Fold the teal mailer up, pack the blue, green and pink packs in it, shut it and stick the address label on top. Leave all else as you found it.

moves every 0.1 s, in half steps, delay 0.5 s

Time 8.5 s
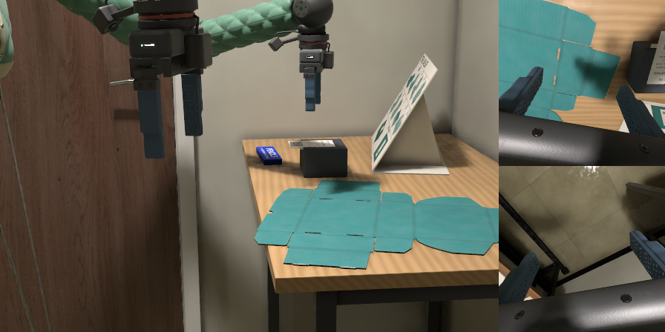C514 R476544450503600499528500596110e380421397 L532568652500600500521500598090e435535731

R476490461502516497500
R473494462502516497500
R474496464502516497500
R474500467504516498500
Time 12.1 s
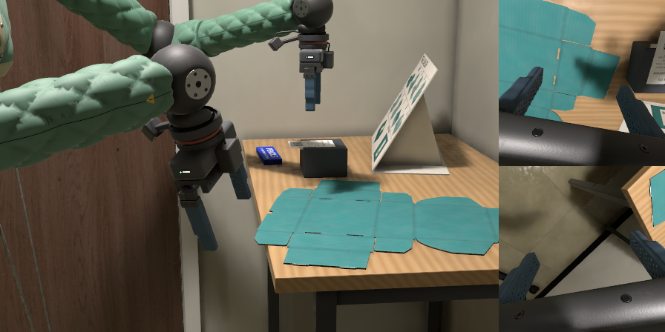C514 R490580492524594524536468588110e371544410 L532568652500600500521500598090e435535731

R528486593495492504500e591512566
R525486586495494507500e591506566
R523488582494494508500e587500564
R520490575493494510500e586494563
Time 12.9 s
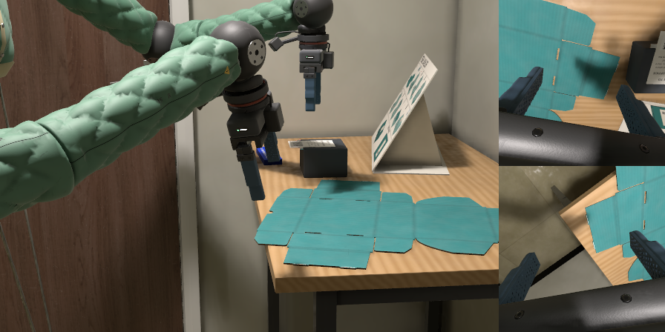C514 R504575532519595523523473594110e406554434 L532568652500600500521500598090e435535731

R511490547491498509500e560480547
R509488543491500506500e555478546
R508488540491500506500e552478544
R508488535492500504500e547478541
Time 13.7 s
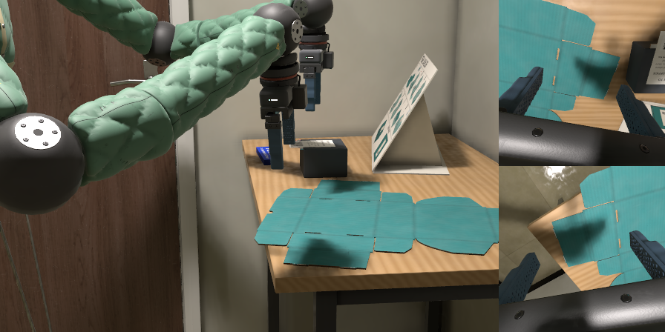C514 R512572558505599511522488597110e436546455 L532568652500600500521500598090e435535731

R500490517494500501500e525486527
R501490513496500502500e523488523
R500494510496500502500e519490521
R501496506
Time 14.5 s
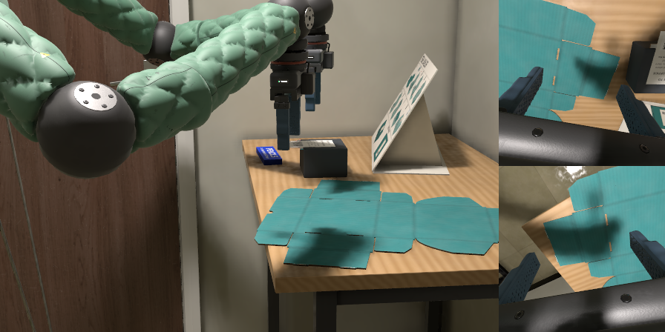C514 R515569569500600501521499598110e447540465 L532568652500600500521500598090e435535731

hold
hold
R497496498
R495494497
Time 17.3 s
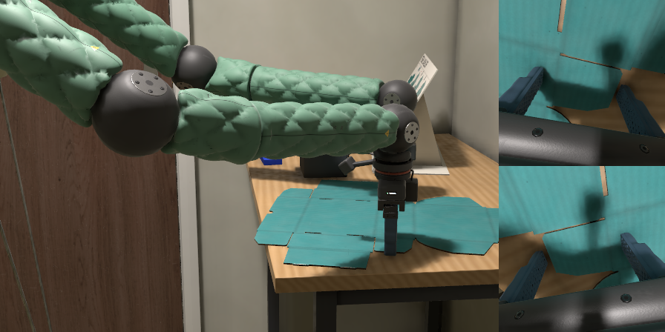C514 R561617564502600505521495598091e456540491 L576617637499600495522505597089e460548689

R497468508508498499500e509488509 L495466489493500500500
R496456512515500496500 L493458485486500502500
R499452516521500495500 L493452483480500503500
R499450522526500494497 L493450475474502506500e514490488
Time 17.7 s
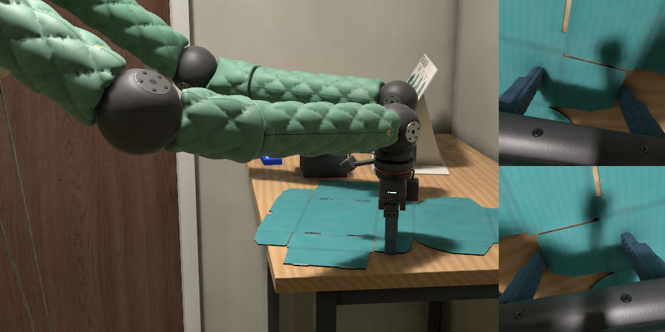C514 R562617565501600504521496598092e457540493 L576617636499600495521505598091e460548688

R502452526528500495500 L493452471471502507500
R503454534531500495500 L492454465470500508500
R504462539532500493500 L492462460469500505500
R507470546532500493500 L489470453471500507500
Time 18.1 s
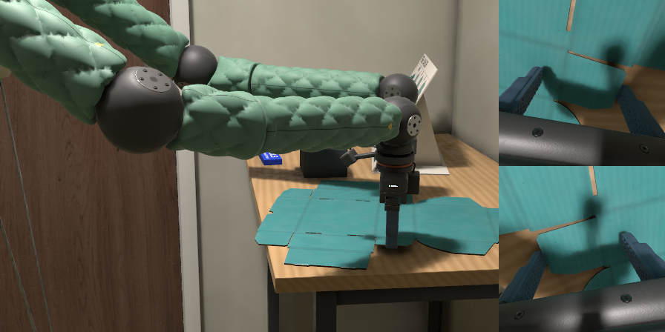C514 R562613566502600508521492597093e457539489 L576612635498600491521509597091e459547690

R506482551528498495481 L487480449474500506481
R508498552520498497500 L488496448481500506500
R505518545511500498484 L489516453488502504466
R504534537 L488534458
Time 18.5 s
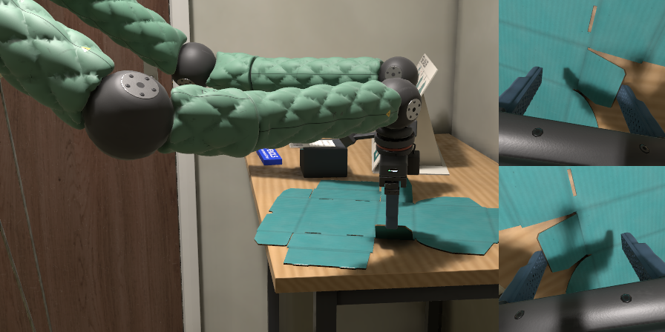C514 R563601571506596527520473594091e454541484 L575601631494596473520528594091e459547691

R502542526504500501486 L491544467494500501479
R499548519e505508538 L493548475
R500534514 L494534481
R495528511 L489528485
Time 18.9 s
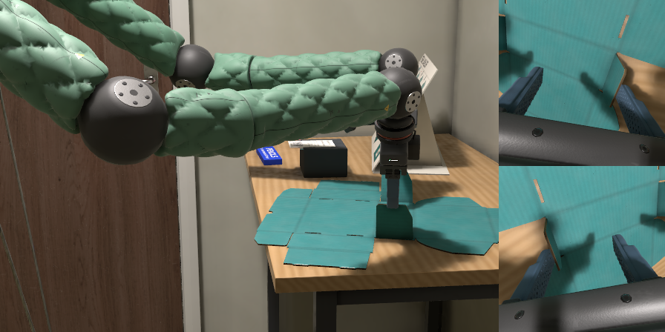C514 R564596578509592539518460590071e454542487 L574596624492592461519539590084e459548689

R494526515 L488524482
R498526513 L491524484
R501516508 L495516489
R500474500 L500476497
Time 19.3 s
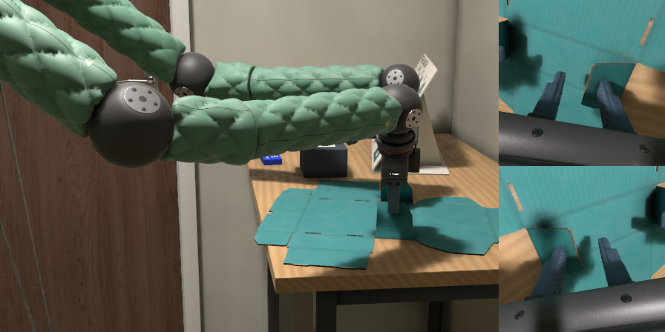C514 R566605585508591541519458589040e454544493 L573604617490591459519542589040e458552685

R494426491500500500507 L499428509503500500506
R477392470494500501500 L491392533507500497500
R455390446489500502522e508466437 L479390561512500496522e506462553
R427422417479500505500e492474414 L465420602521500495500e490462576
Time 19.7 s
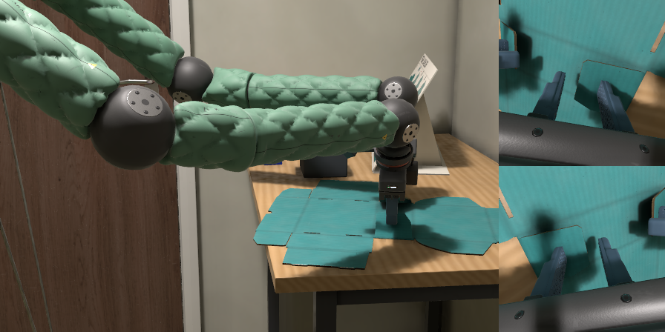C514 R566611587509591541518458589040e454546497 L571610614491590458519543588040e457554683

R403468398471500507516e477486408 L453466630528500495516
R391494384467500509500e466492405 L446492650531500495500
R392500385468500507511e463490410 L448500647531500495511
R399526390470500508500e461498424 L451524636531500495500
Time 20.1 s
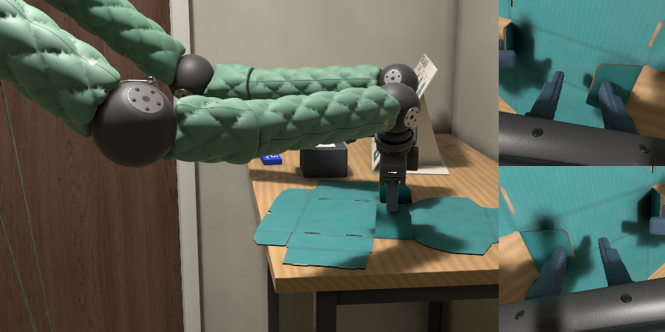C514 R563597584508592539519460590056e454542486 L571597618492592461519540590056e457550691

R415558409475500507500e464510448 L457556609525500496500
R445600442484500506500e472528485 L473596566516500499500
R478620475 L490616525
R496604495 L498602499
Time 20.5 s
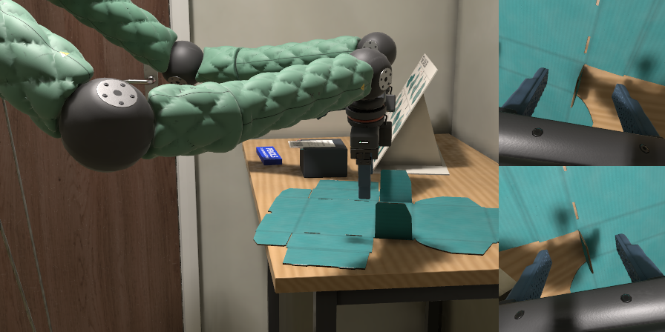C514 R547590567506597523520476595078e449540470 L563590641495597477521524595078e450545707

R500574497 L500574497
R498532499 L498532496
hold
hold
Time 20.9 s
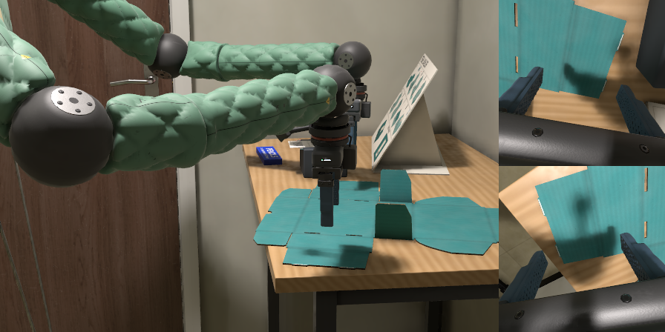C514 R531601549502600506521493598090e440542456 L555601664498600493521507598089e440543721

R496500499
R497500500
R499500504 L492498490
R502500511502500501500 L491498481
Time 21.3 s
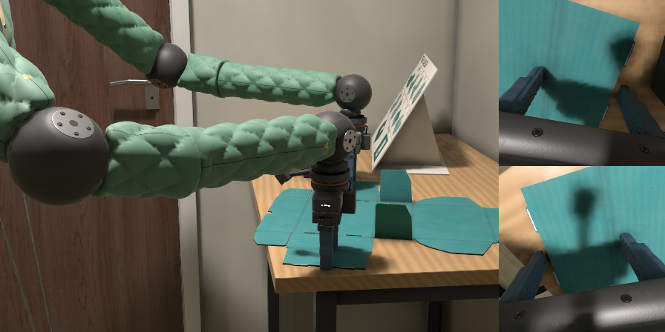C514 R531617549501600505521494598089e437547459 L555617664498600494521506598089e439548717

R502496511 L493494483
R501490508 L497488490
R501480506504500498500 L497478493497498500500
R500468507507500497500 L496468492496498499500
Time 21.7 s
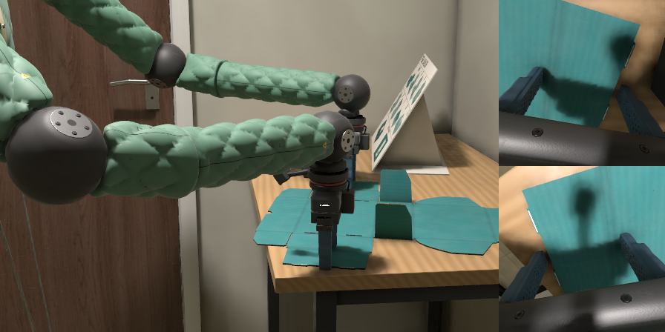C514 R531617549502600505520495598090e438547460 L555617664499600494521506598090e439548717

R498458510512500496500 L493460485489500502500
R497452515518498495500 L494454481483500503500
R499452522521498495500e500496497 L493452475478500504500
R503452527523500494500 L492452470475500504500
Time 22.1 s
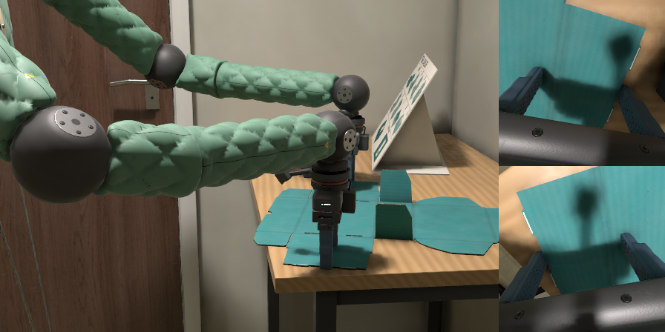C514 R531617550501600505520495598091e438547461 L554617662498600495521506598091e439549716

R506454533526500494500 L491454464474502506500
R506460541528500495500 L491460457474502506500
R507464549531500495500 L490466449469500505500
R508474555533500494500 L489476443467500506500
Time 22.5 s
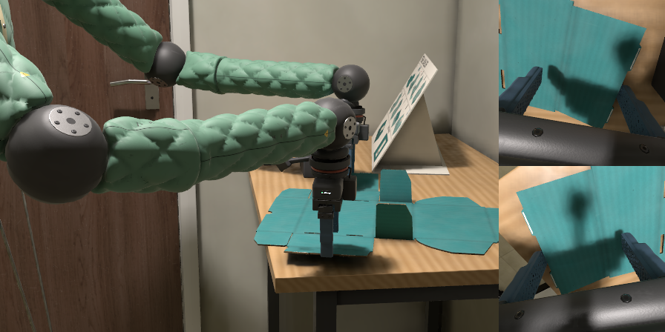C514 R531610551502599511520489597091e437547458 L554610661498599489520511597091e438547718

R509488557535500492500 L488486440465500508500
R508500555535500492500 L488498440467502509500
R506522541525500496500 L491520454477502506500
R503542527511500498500 L493540468489500502500
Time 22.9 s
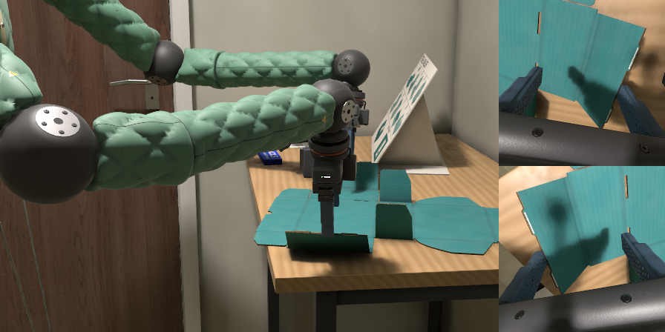C514 R532601556506597525520475595091e436546456 L553600657494597474520526594091e438547718

R499570509485500504500 L498566489514500498500
R496590492461500510500e537490538 L499592504537500492500
R498564489450500509500 L501570508550502488500
R491554491451500507500 L493556507550502488500
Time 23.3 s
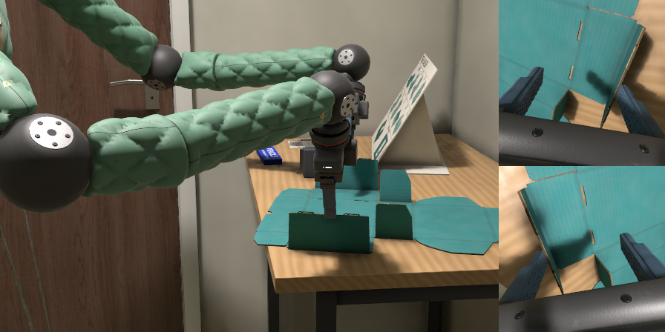C514 R534594566510590543518456588088e434550459 L551594647491590457518544588088e438550715

R488544499462500505500 L489540495539500490500
R493526507478500504500 L491526489525500493500
R497506505489500502500 L494506491
R500490503 L497492490
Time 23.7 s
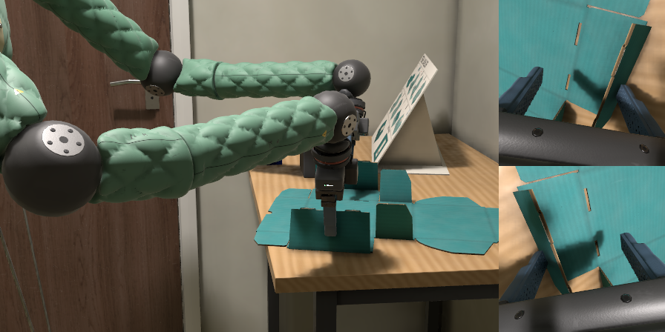C514 R536608567505595530519470593090e440550466 L551608645493595470519531593090e439553713

R501476506503500500500 L499480492497500500500
R501466508508500499500 L498470489494500501500e515492493
R501456513514500498500 L496458485486500502500
R501450516521500495500 L494450481480500503500
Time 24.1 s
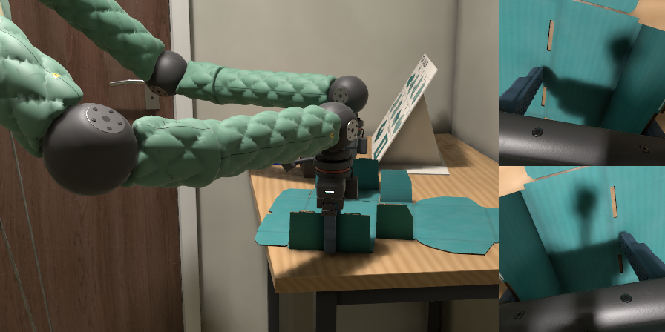C514 R534616567502600507520493598090e444548473 L550616645498600493520507598090e440553711

R503444524526500494500 L491444474474500506500
R503442531529498493500e495502497 L490444466471502507500
R506444543535498492500e495508504 L489448453465502508500
R508452555537500492500 L487454442464500506500
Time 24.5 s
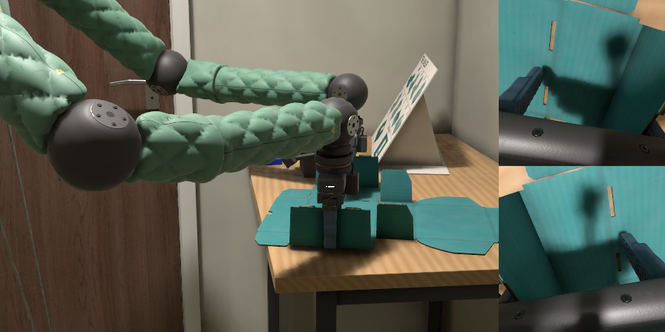C514 R535613568501600506520494598091e445547474 L550613645499600494520507598091e441552711

R509468560531500495500 L486468436469500505500
R511478554521500495500 L487480442479500505500
R501492513504500498500 L495496482494500501500
R490504461492500501500 L506504533506500499500
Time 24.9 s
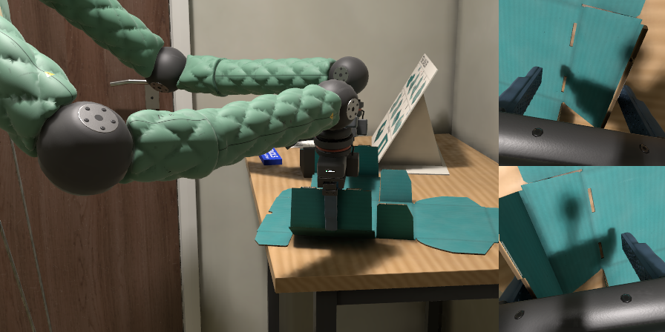C514 R535603571504598520520479596091e443547470 L550603641495598479520521596091e440550713

R482516421 L512516574508500499500
R479524412494500501500e477498452 L514522585507500497500
R480516413486500502500e488486458 L513514582512500496500
R479500429480500503500e504476473 L508498572521500495500
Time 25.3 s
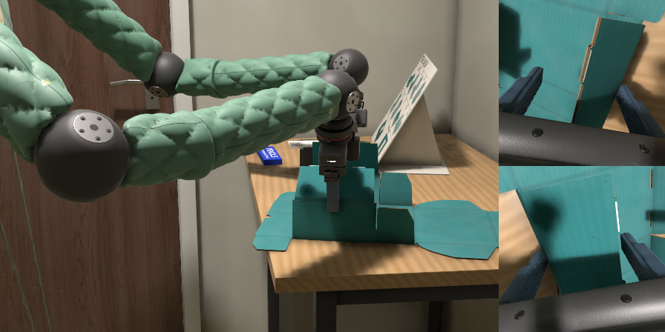C514 R538597583508591540518459590090e442551473 L547597630491591461519540590090e439554710

R458490463483500503500 L476490549517500497500
R429494494 L437492531508500499500
R396492515 L400492525
R380494521499500502500 L381492524503500500500
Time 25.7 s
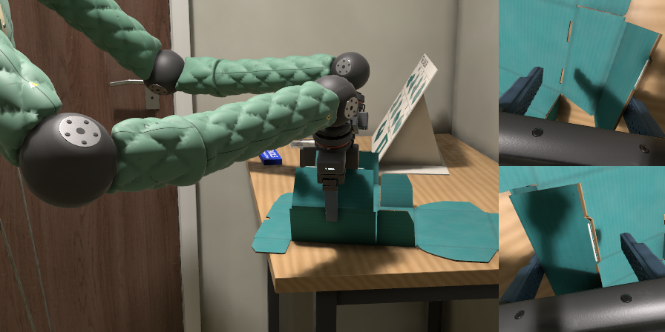C514 R535601568507594534519465592090e437549462 L550601644493594466519535592089e438551715

R387510533490500503500 L383508511508500499500
R413532544482500505500e507518532 L402532490517500497500
R460560553474500506500 L441560466525500496500
R498576548471500507500 L476576454528500495500
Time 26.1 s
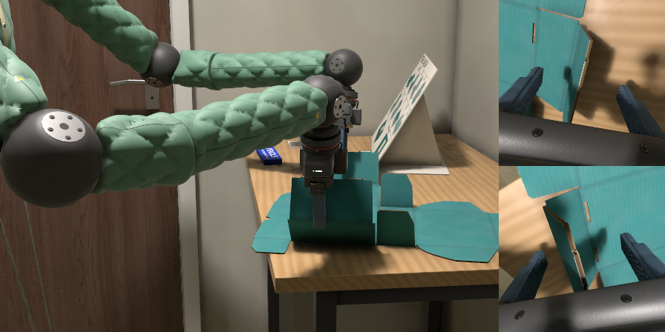C514 R527600562506597525519474595090e435548457 L546600653494596474520526594089e433548722

R511570532 L498570462520500497500
R505550511493500503500 L500550483
R495524497 L495522497
hold
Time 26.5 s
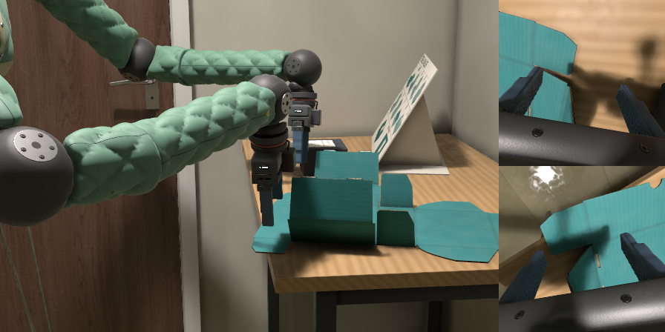C514 R504604570504599517520483597090e431553459 L521604655497598483520518596089e418548733

hold
R496506499503500500500
hold
R498500499 L500494497
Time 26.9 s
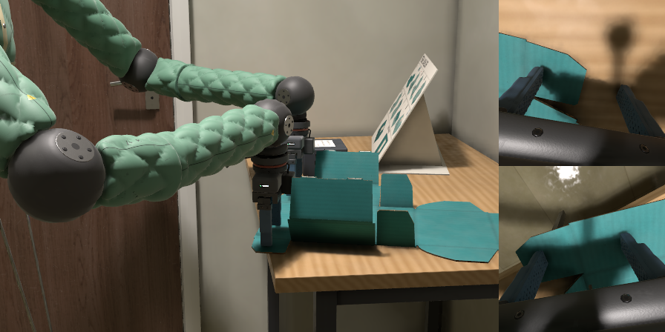C514 R506616576501600506520494598090e434556467 L521617649498600494520506598089e420552728

R496478495 L497472493
R494456484 L494450484
R490468459e494484464 L487464459
R484502440 L480500442500498500500
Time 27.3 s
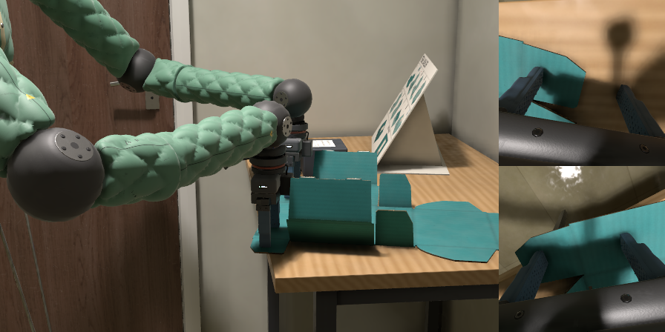C514 R505616575501600504520496598089e435556468 L520617649499600494521506598089e420553728

R484528452 L482528453
R492532480500498500500 L492534480
R498522499 L498524499
L499510502
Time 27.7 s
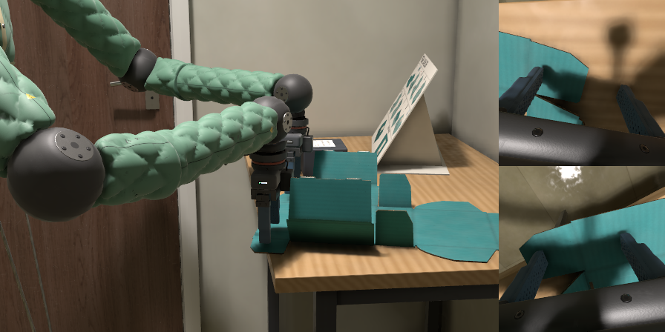C514 R505613574501600505520495598090e435555466 L520613648499600494520506598089e420552728

hold
hold
hold
hold
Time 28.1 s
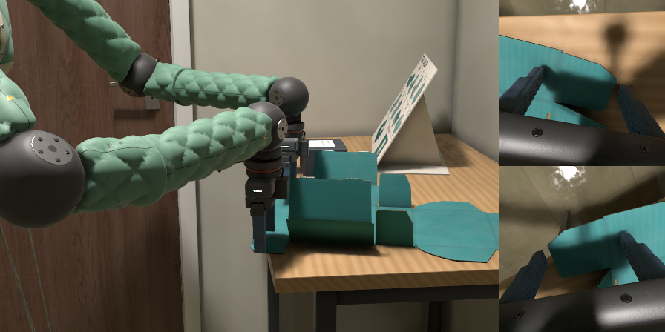C514 R503616566501600506519494598090e431554459 L517616639499600494519506598089e421556724

R499498504 L498498489
R500496510 L495498482
R500492510 L495494482
R499486504 L495488489
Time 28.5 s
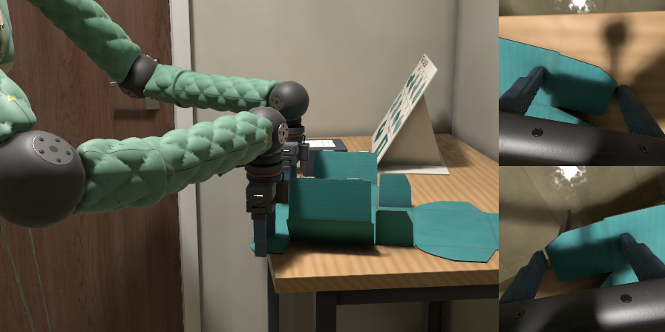C514 R503617566501600505519495598090e430555460 L517617640499600494519506598089e421556724

R498478503503500500500 L494478491497502500500
R498470506506500499500 L495470489494502501500
R498462510512500496500 L495462487486500502500
R500454514521500495500 L495454482479500505500e502494504
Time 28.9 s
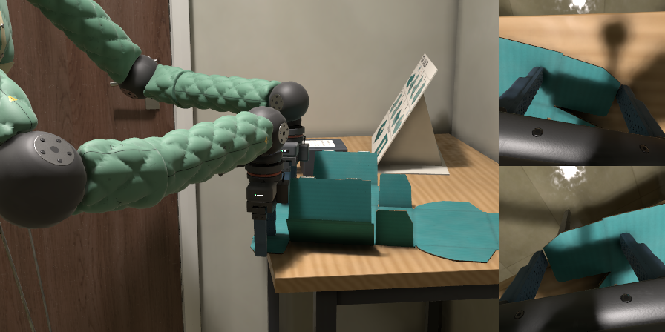C514 R504617567501600505519495598090e431555461 L517617638499600495519505598090e421557723

R502452518526500494500 L493452478475500504500
R503452524528500495500 L492452473472500505500
R503456531531500495500e489506492 L491456467469500505500
R504458537531500495500e488510496 L492458463469500505500
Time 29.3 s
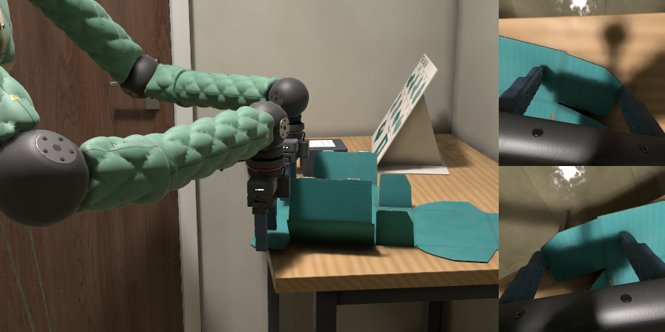C514 R504614567501600506519494598091e431554460 L517614638499600494520506598091e422556723

R505464538529500493500 L492462460471500507500
R506472541523500494483 L489470456475500504483
R504486539515500496500 L488486458486500502500
R504500537508500499467 L489500460494500501471
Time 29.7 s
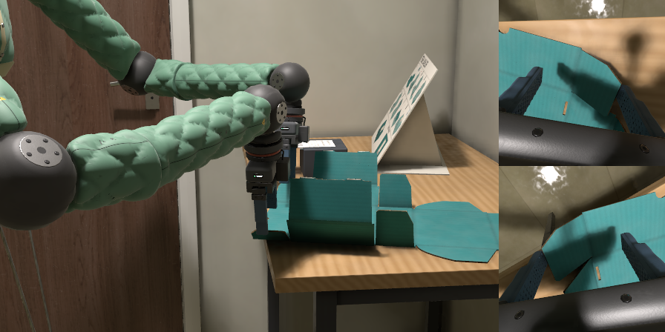C514 R504605570504598520519479596090e428554456 L516605635496598479519521596090e420554726

R504516529 L491514467
R504528525500500500484 L495526472500500500485
R502536518 L495536479
R501538513 L494538484
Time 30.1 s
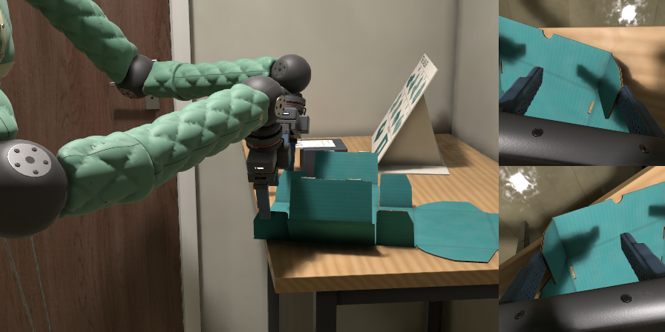C514 R506599578508592538518461590089e426557456 L515598627492592461518540590084e419557725

R499538512 L493536485
R500534514 L493532483
R501528513 L494528484
R499518504500500497505 L497520490500500497504
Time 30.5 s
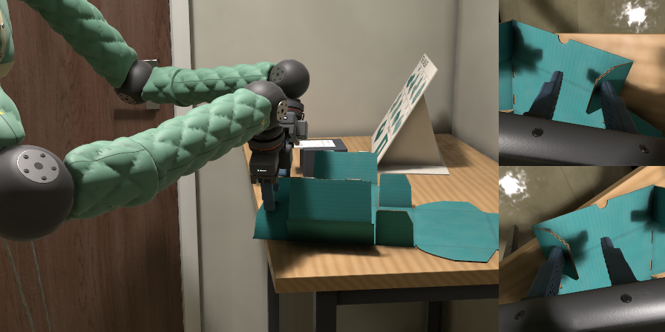C514 R507602585508591541518458589040e427560461 L514601620491591459518542589040e419560721

R498486489496502492500e507490493 L501486508501498491500
R496456471491504484504 L507456525504496481500
R500458461477508467500 L513460534509492460500
R500486461465512449500 L517486531514486439500
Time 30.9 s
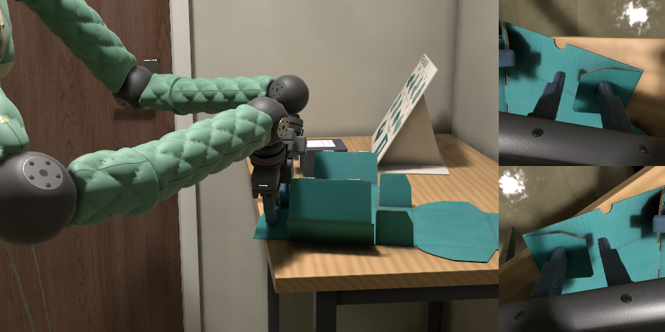C514 R508610588508591541518458589040e426562465 L513609617491591459518542589040e418563718

R504500466459514437500 L518500530514484427500
R505502465457516436500 L518500530515484423496
R506500463457516436500e491514513 L517500529515486423500
R504496466460514438497e494514515 L516496526513486429500
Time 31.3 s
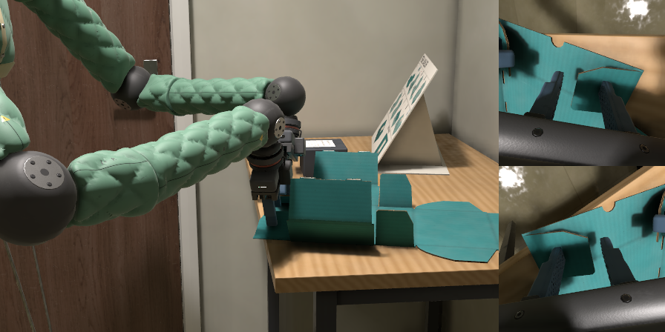C514 R508608587514591538517460590045e426561463 L514608618497591460519540590044e416562720

R503494471465512446500e497512518 L514494522512486438500
R500494476472510456460e499512519 L509496516511488449460
R500496486482508473500 L503496510507494469500
R497498493
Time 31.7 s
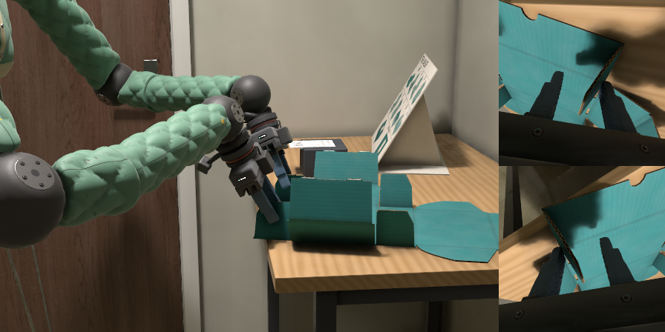C514 R509607579551585511514480597043e423562461 L518607625543585470524521595044e402562728

R498498499
hold
hold
R501498498501500508500 L503496500501498506500
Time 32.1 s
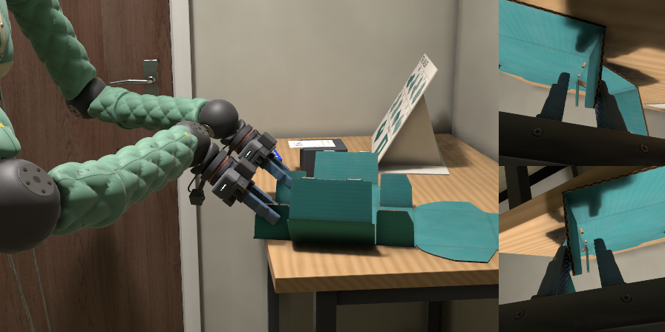C514 R510606573579560487518498598020e422564463 L521606630577561482521502598019e384571724

R505496496503500517500 L506494499504498515500
R513492492506500533500e522482501 L513492495508500530500
R516492487508500547500e532474500 L519492491511500547500e601480488
R523494484512500562500e540470506 L525494488514500561500e621492463
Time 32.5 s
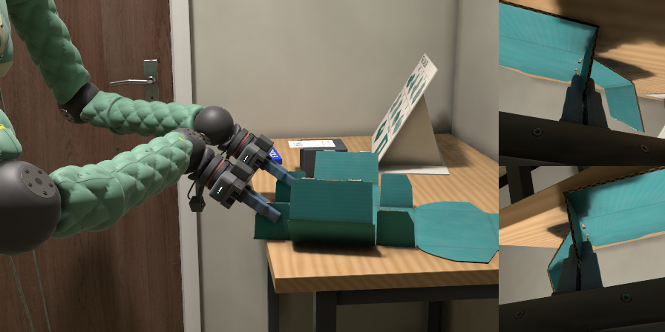C514 R510606573581556484520500598002e422565464 L521606630581557483520501598002e381572723

R527496482513500572500e545472517 L528496485515500569500
R530502482514500581500e550472530 L530502485516500578500
R533506481514500585500 L531508483517500583500
R530512482515500584500 L530514485517500583500
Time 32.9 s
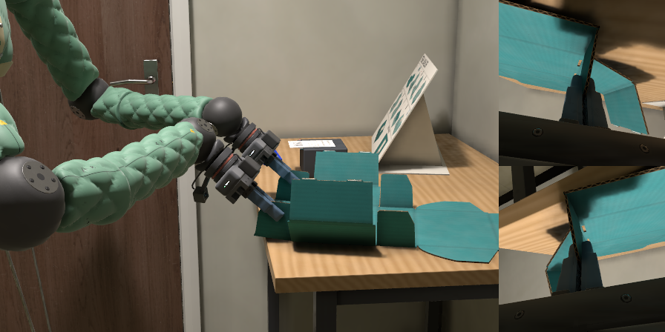C514 R512605572569571486520500598002e425562463 L523605630568572486520501598002e394569723

R525518481516500582500 L526520484517502580500
R520522482513500575500 L520524482516502575500e630460408
R517524483512500567500 L514526483515502566500e624436431
R510524485508498555500 L509526487511500554500e602436445
